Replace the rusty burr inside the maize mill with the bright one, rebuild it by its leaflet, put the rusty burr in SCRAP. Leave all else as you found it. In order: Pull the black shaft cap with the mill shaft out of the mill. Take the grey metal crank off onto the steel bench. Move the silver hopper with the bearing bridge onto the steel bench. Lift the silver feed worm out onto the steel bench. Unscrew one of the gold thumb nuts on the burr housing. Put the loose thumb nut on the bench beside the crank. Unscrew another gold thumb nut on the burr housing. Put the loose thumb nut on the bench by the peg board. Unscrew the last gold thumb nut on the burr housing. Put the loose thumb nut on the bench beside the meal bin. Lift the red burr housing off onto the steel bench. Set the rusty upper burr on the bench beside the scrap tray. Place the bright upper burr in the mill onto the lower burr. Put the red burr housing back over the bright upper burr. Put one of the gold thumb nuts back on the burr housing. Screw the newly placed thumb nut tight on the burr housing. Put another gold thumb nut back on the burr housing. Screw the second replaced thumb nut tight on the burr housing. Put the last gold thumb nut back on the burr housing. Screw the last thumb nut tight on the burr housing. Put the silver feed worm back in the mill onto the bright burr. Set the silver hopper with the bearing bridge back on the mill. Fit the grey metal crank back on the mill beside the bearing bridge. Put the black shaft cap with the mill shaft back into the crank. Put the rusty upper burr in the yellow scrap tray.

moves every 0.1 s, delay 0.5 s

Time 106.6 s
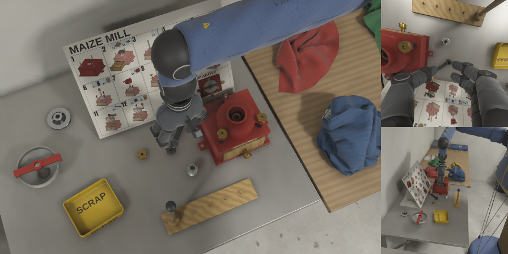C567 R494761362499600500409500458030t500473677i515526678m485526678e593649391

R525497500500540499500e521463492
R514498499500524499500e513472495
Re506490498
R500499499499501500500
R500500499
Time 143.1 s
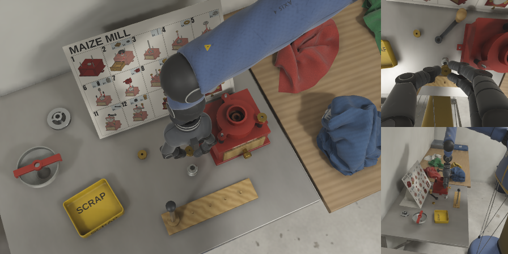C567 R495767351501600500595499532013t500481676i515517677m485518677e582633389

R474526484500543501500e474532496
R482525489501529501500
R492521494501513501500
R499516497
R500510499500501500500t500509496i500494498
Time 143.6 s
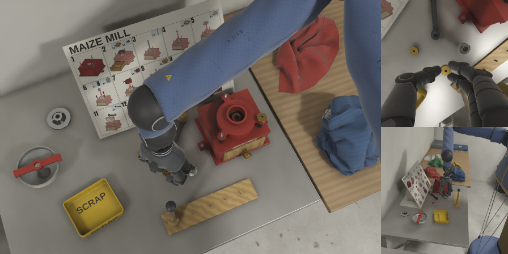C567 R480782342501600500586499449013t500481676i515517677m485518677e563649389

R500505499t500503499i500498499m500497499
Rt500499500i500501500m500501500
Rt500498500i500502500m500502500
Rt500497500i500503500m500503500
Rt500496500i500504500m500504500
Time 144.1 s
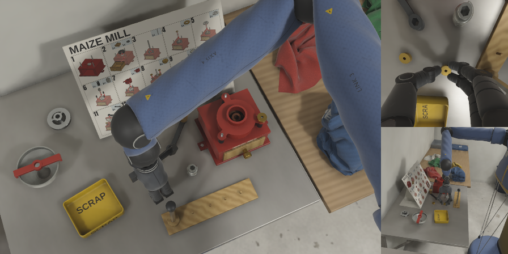C567 R473794338500600500557500418013t500481676i515517677m485518677e555662388

Rt500495500i500506500m500506500
Rt500495500
Ri500504501m500503501
hold
hold
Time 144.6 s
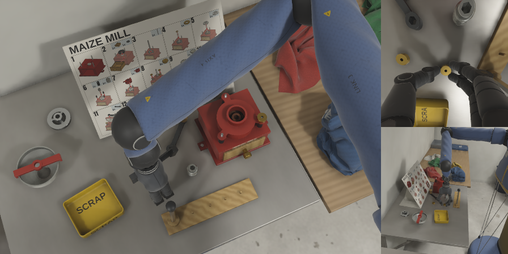C567 R473796338501600500556500417018t500479676i515519677m485520677e554663388

hold
R499486499
R501472500500502500500
R509463504500512500500m500501500
R520463508500525500500
R529463514500538500500
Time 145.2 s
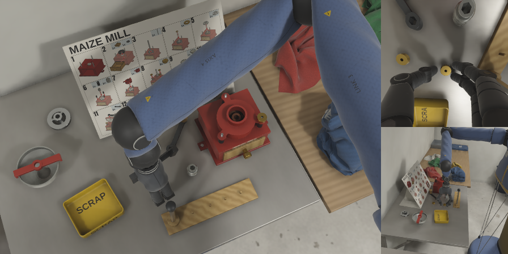C567 R473796338501600500556500417031t500473676i515526678m485526678e555663388

R536465517500546499500e547481506
R539464519500551499500e553480505
R538464519500552499500e555482503
R539465519499552499500e556485500
R540468520499552499500e558487498
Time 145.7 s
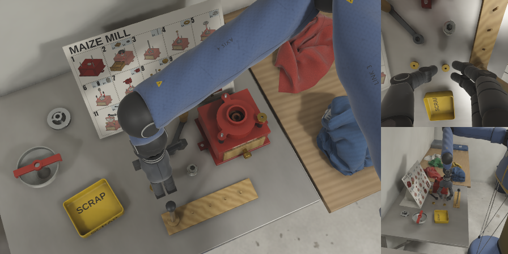C567 R478780341500600501534501406031t500473676i515526678m485526678e562656389

R542473521499554499500e557491495
R542481520499554499500e556495493
R542487520499556499500
R541492520500556499500
R541496521500556499500e550506488
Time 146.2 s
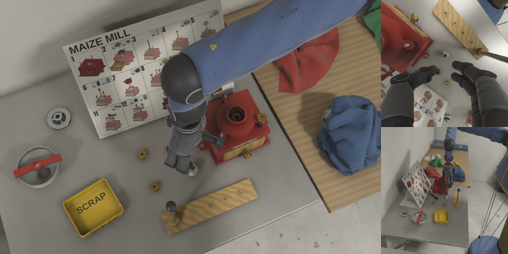C567 R499762351499600500445500416031t500473676i515526678m485526678e590646391

R541499521500555499500e549505486
R542499520499555499500e552506484
R542498520499554499500e550505482
R537498518500548499500e540489483
R529499514501539499500e526481486
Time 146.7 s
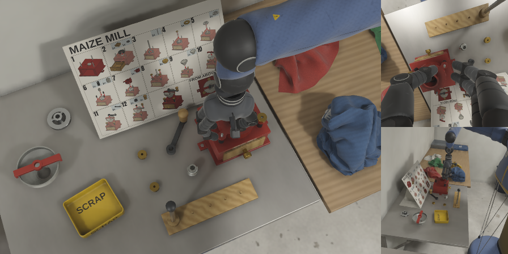C567 R521755363499600500400499502031t500473676i515526678m485526678e620644387

R515497508501523499500e513483492
R504498501e505494497
hold
hold
hold
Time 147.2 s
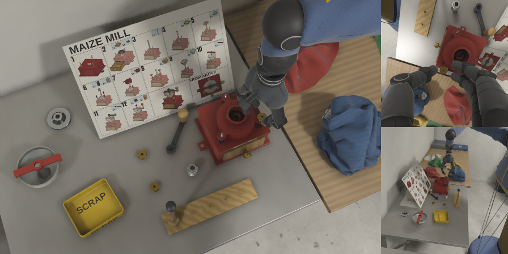C567 R544755374499600500448500585031t500473676i515526678m485526678e646641378

R500499498500500500500
hold
hold
hold
hold
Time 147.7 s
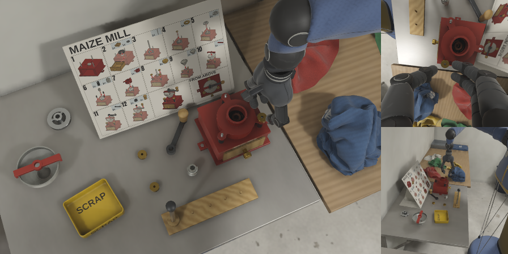C567 R545755375500600500454500589031t500473676i515526678m485526678e647639377

R500506499500502500500
R499514499500504500500
R499518499500504500500
R499518498
R500517498501501500500
R500513498
R500507498
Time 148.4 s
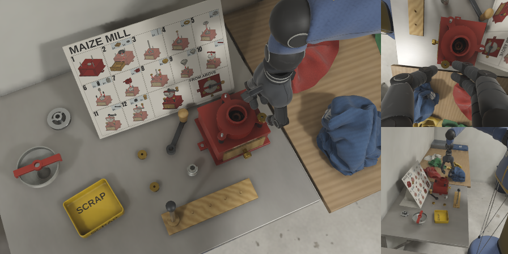C567 R545757375500600500456500590031t500473676i515526678m485526678e647640377

hold
hold
Rt500503501i500495500m500495500
Rt500509501m500494500
Rt500504501i500494500
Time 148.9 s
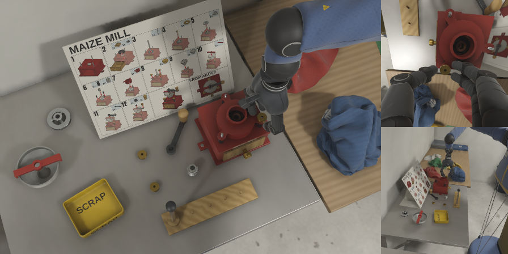C567 R545766375500600500458500591031t500473676i515526678m485526678e645645379

Rt500506500i500494500m500494500
Rt500502499i500499499m500498499
Rt500507497i500497498m500496498
Rt500511495i500494497m500494497
Rt500514494i500492497m500492497
hold
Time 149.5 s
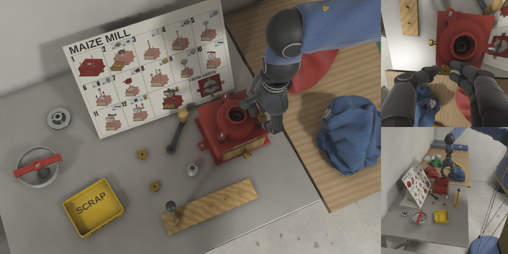C567 R545766375500600500458500591021t500478677i515522678m485522678e646645379

Ri500493498m500492498
hold
R499498500500497500500i500493498e502497499
R499498500500481500500e502496499
R499497500500463500500
R499498500500454500500
R499498500500451500500e500497500
R499498500500451500500
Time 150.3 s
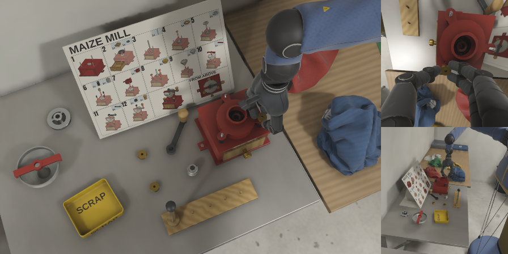C567 R545766375500600500458500591014t500481676i515517677m485517677e645645379

R499498501500452500500e499496500
R499498501500451500500
R498498500501451501500e500497499
R498498500501452501500
R498497500500451500500
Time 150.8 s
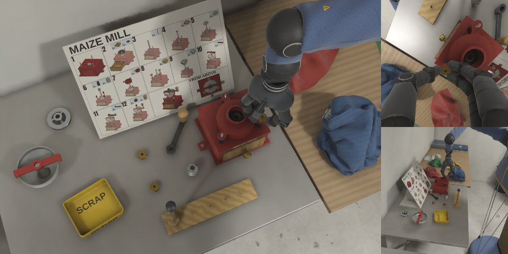C567 R545766375500600500413500550014t500481676i515517677m485516677e645644379

R498498500500450500500e498496500
R497498500501449500500
R497497499501450500500
R497498499500449500500e500497500
R497498499500450500500
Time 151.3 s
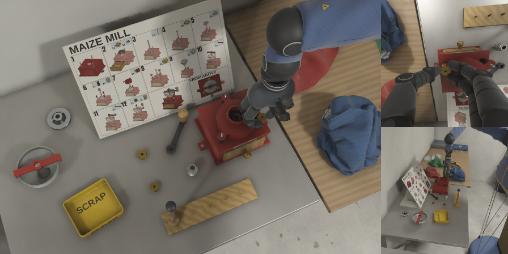C567 R545766376500600500406500465013t500481676i515517677m485516677e645642379

R497497499501449501500t500512496i500492497m500494498e500495499
R498498498501449501500
R498498498500449500500
R498498498500450500500e499496500
R498498498500450500500
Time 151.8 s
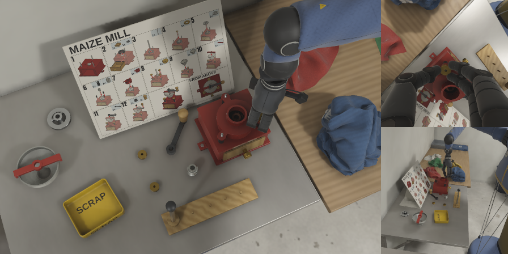C567 R545766376500600499479500402013t500481676i515518677m485516677e642639379

R498498497501449501500
R499498497501450501500e500497499
R500498497500449500500
R500498498500450500500
R500498498500450501500e504497497
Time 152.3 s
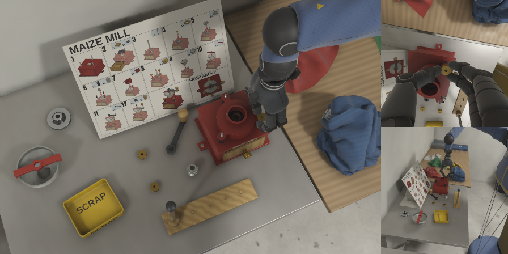C567 R544766376500600500558499418013t500482676i515518677m485517677e641637380

R500498498501450501500
R501498498501450500500
R501498498500451500500e502496499
R500498499500452500500
R501498499500452500500
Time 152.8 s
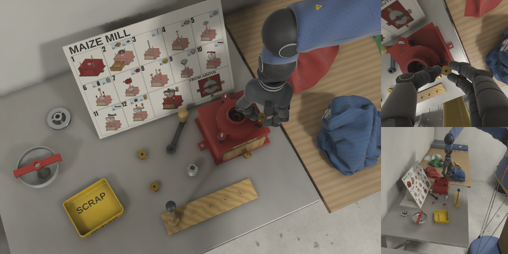C567 R544766375500600500600500497013t500482676i515518677m485517678e640635380

R501498499500452500500t500510496m500493497e502497499
R500498500500463500500t500505498i500496499m500497499
R500498500500480500500t500500499i500501500m500501500e506504499
R499498499500504500500t500499500i500502500m500502500e511516499
R499498499500527500500t500498500i500504500m500504500
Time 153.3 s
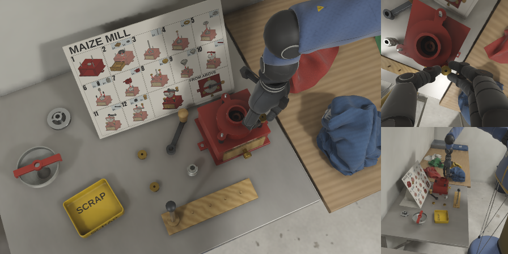C567 R544766374500600500565500576013t500482676i515518677m485517677e640632379

R498497499500541500500t500498500i500504500m500504500
R498497499500545500500
R498497499500547500500i500501500e502504500
R499498499500549499500t500498500m500502500
R499498499500550499500i500501501
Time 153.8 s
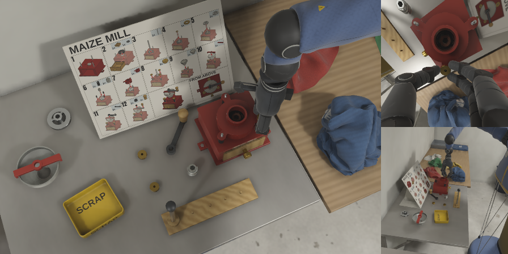C567 R544766375500600500528500596017t500479677i515519677m485518677e641635379

R499499499500550500500e502507499
R500498500501550500500t500499500m500501501
R500499500500550500500
R499499500500550500500e503505499
R499499500500550499500
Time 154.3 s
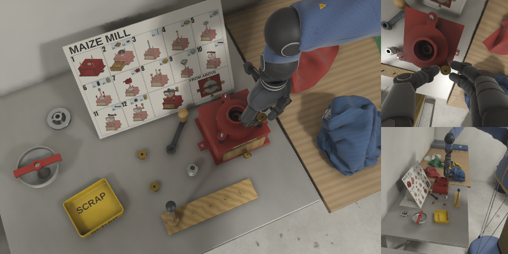C567 R544765375500600500586500551023t500477677i515522677m485522677e642636379

R500498500500550499500
R500498499500550500500e504505499
R501499499500550500500e502498499
R501498499500548500500e500496499
R501498499500548499500
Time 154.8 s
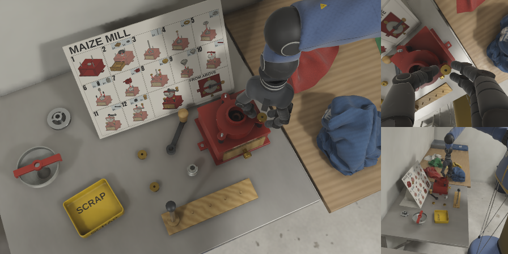C567 R544765375500600500593500462025t500476676i515523678m485524678e643639379

R500499499500549500500e503505499
R500499499500550500500
R501498498500550500500
R501498498500550500500e505505498
R501499498500550499500
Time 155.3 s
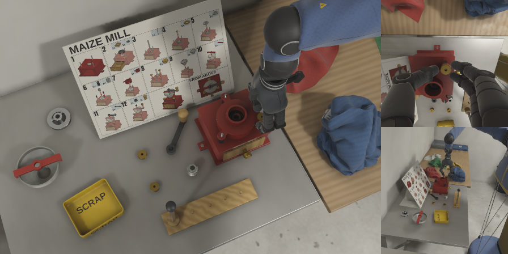C567 R544765376500600500527500404026t500475676i515523678m485524678e643639379

R500499498499550499500e502504500
R499498497500549500500
R499499498500549500500m500501500
R499500498500548500500e503505499
R500499498500547500500
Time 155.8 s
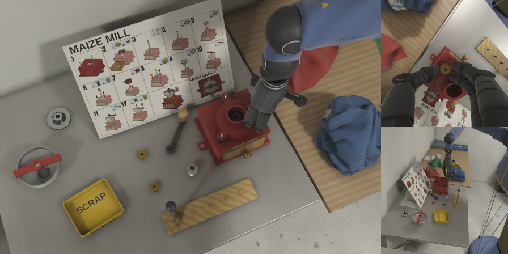C567 R545765376500600500441500419026t500475676i515523678m485524678e644641379

R499498497500548500500
R500498497500548500500e504504498
R499498498500548500500
R499499498499548499500
R499500498499547499500t500503500i500498500m500496500e502504500
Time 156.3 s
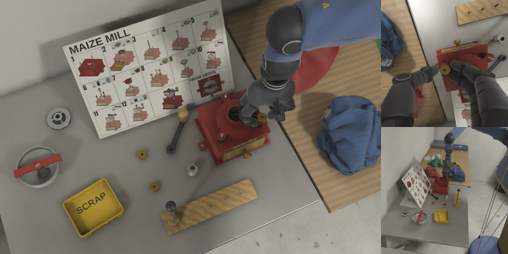C567 R545765375500600500400500496025t500475676i515523678m485523678e645643379

R499501498500532500500t500505500i500495500m500495500
R499500499501516500500m500495500
Rt500501500i500501500m500499500
R499499498500501500500t500503499i500500499m500498499
Rt500508497i500496498m500495498
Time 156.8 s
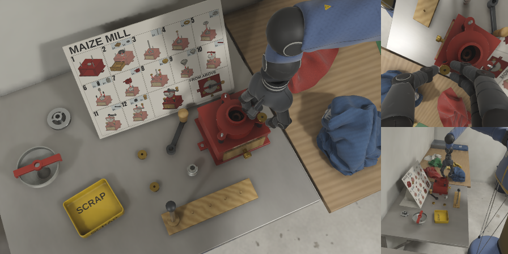C567 R545765375500600500433500574025t500475676i515522678m485524678e646645379

R499499499t500513495i500491497m500491497
R499498499500497500500t500507497i500495499m500495498
R499498499500482500500t500508497i500496499m500494498
R500498500500464500500t500509497i500495499m500494498
R500498500501454500500t500510496i500494498m500493497e503498499
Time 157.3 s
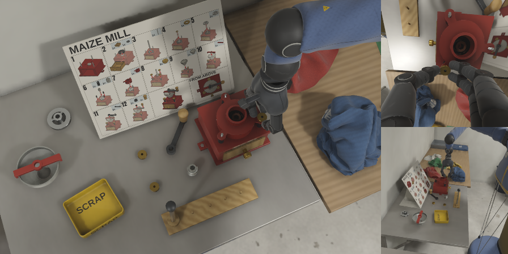C567 R545766375500600500459500591018t500479677i515519677m485519678e645646379

R500498500501452501500t500512496i500493498m500492497
R500498500500451500500t500513495m500492497e503496499
R499498500500451500500
R499498500500452500500e499496500
R499498501501451500500
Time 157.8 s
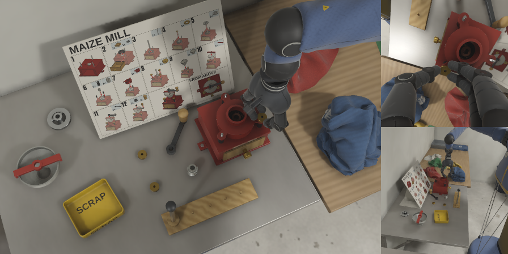C567 R545766375500600499431501572014t500480676i515517677m485517677e645646379

R499498501501451500500
R498498500500451501500e500497499
R498498500500450501500
R498498500501450500500
R498498500501450500500e499497500
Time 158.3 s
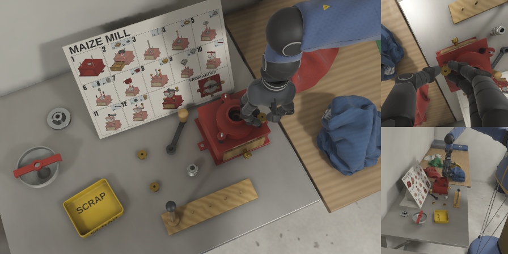C567 R545766375500600499400500493014t500480676i515516677m485517677e645644379

R497498500500450500500
R497498499500449501500e501496499
R498498499501449501500t500511496i500492497
R498498499501450501500
R498498499500449500500e499497500
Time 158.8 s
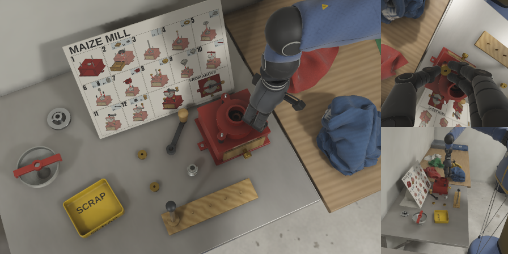C567 R545766376501600500444500417014t500481676i515516677m485517677e644642379

R498498498500449500500
R497498498501449500500e500496500
R498498498501450501500
R498498498500449501500e501496499
R499498497500450500500
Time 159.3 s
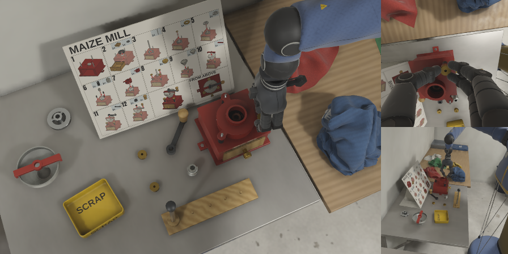C567 R544766376500600500531500405014t500481676i515517677m485517677e643640379

R499498497500450500500
R499499498500450500500e503498499
R500498498500449501500
R500498498500450501500e503496498
R500498498500450501500
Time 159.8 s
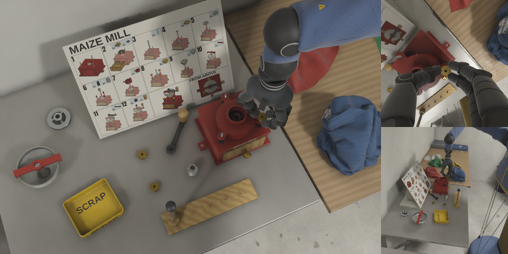C567 R544766376500600500595500468014t500481676i515517677m485518677e642637379

R500498498501450500500
R501499498501450500500e501497499
R501498499500452500500t500510496i500492497
R500498499500463500500t500505498i500496499m500496499
R500499499500480500500t500501500i500501500m500501500
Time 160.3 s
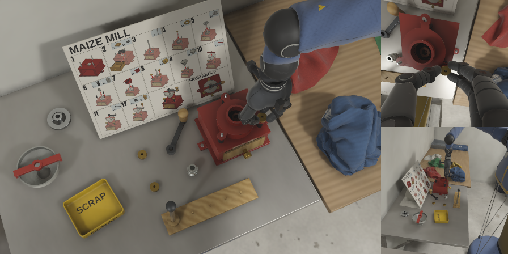C567 R544766375500600500583500555014t500481676i515517677m485518677e641635379

R500498499500505500500t500499500i500502500m500502500e503500499
R499498499500530500500t500498500i500503500m500504500e503502499
R499498499500544500500t500498499i500503500
R499497499500548500500i500503500
R499497499500548500500e502505500
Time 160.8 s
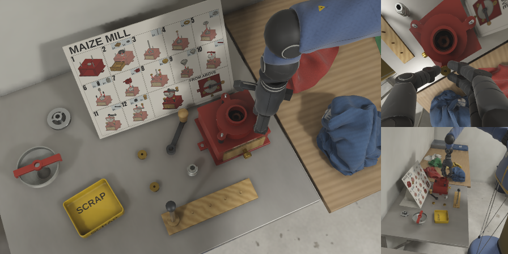C567 R544766375500600500519500598014t500480676i515516677m485518677e641633379

R499498499500549499500t500499500i500502500m500501500
R499499499500550499500t500498501i500502501e503503500
R499499499500550500500i500502501m500501501
R499498500500550500500i500502501
R500498500500551500500e502506500
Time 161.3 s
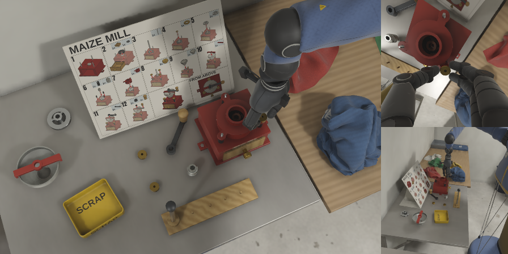C567 R544765375499600500572500569021t500477676i515520677m485522677e641634379

R500499500500550500500
R499499499500550500500e501504500
R500500499500550499500
R500498499500550499500m500501500
R501498499500550500500e505506498
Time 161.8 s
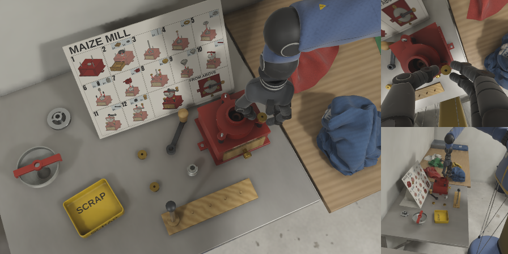C567 R544765375500600500599500485024t500476676i515523678m485523678e642637379

R501498499500549500500
R501499499500550500500e505505498
R500499499500550500500
R500499498500550499500
R500498498500550499500e504504500
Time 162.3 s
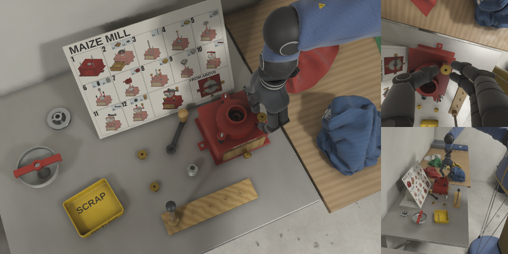C567 R544765376500600500548500412025t500476677i515523678m485523678e642639379

R500499498500550500500
R500498498500550500500e504504499
R501499498500549500500
R500499498500548500500e503504499
R500500498500548500500m500501500
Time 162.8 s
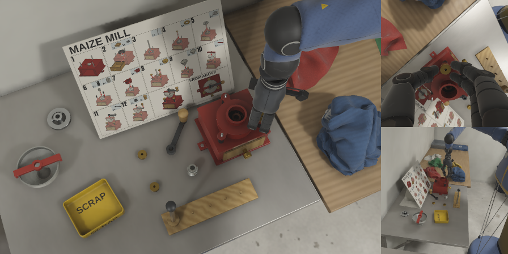C567 R545765376500600500451500413025t500476677i515523678m485524678e644641379

R499499498500548500500
R499499498499548500500e502505499
R499498498499548500500
R499498498500548499500
R500500497500548499500e503505499
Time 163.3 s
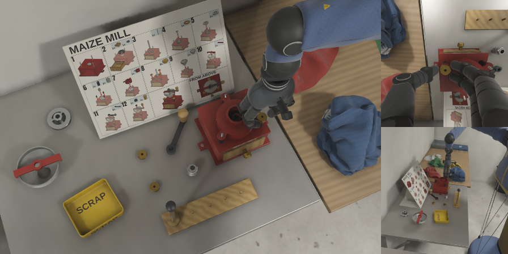C567 R545765375500600500403500475025t500476677i515523678m485523678e645643379

R499500498500548500500i500502500
R499500498500543500500t500505500i500496500m500495500
R499499498500527500500e500502500
R499501498500512500500t500505500m500495500
Rt500501500i500501500m500499500
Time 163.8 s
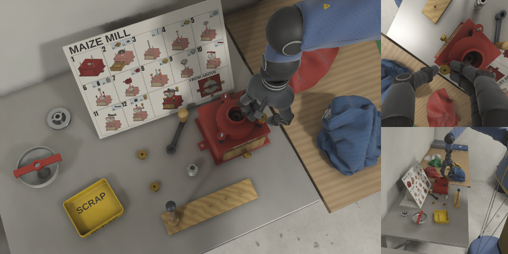C567 R545765375500600500419500558025t500476677i515521678m485524678e646645379

Rt500505498i500499499m500498499
Rt500510496i500495498m500494498
Rt500513494i500491497m500491496
R500498499500494500500
R500498500500477500500t500513495i500493498m500491497
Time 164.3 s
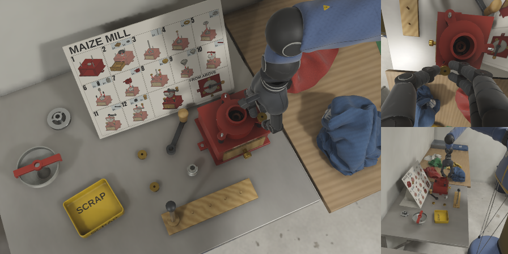C567 R544766375500600500459500591017t500479677i515518678m485519678e646645379

R500498500501460500500e501498499
R500497500501453500500
R500497500500451500500
R499498501500451500500e500497500
R499498501501451500500
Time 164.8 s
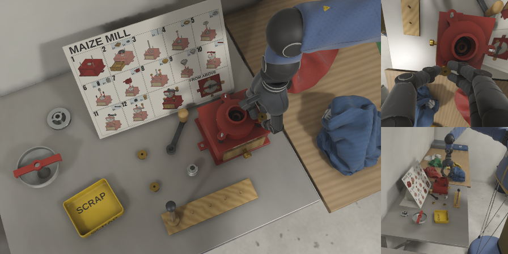C567 R545766375499600499452500588013t500481676i515516677m485518677e646646379

R499498501501452500500
R499498501500452500500e502497499
R499498501500451500500
R498498501501450500500e499496500
R498498500501449501500
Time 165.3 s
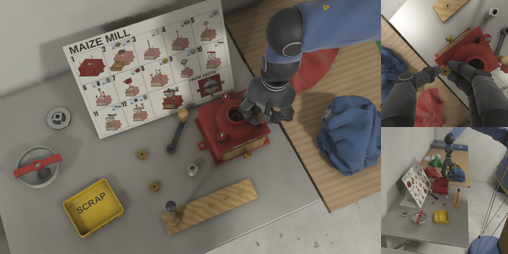C567 R545766375500600499403500522013t500480676i515515677m485517677e645645379

R497498500500449501500e501496499
R497498500500449500500
R497497500501449500500
R497498499501449500500e498496501
R497498499501449501500
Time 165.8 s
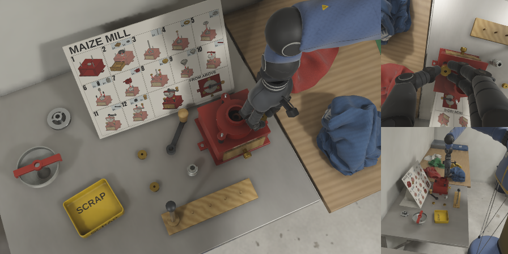C567 R545766375500600500421500439013t500481676i515516677m485517677e644643379

R497498499500449501500e500496499
R497498498500449500500
R497498498501449500500
R497498498501449501500e501497499
R498498497500448501500
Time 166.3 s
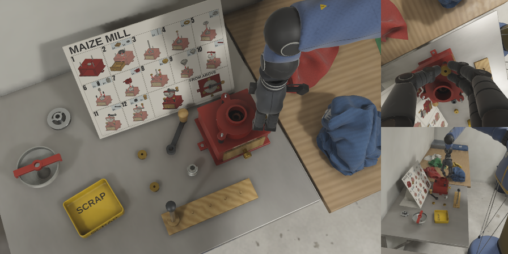C567 R545766376501600500500500400013t500481676i515516677m485517678e643640379

R499498497500449500500e502495499
R499498497500449500500
R499498497500449500500
R499498497500450501500e501498499
R500498497500450501500t500511496i500492497
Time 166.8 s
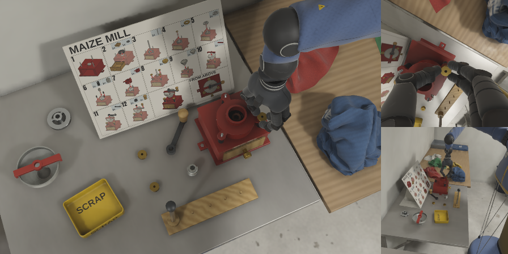C567 R544766376500600500580500440013t500482676i515516677m485518678e642638379

R500498498500450501500e503495498
R501498498500450500500
R501498498501451500500
R500498498500451500500e504497499
R501498499500453500500t500510496i500494498m500493497
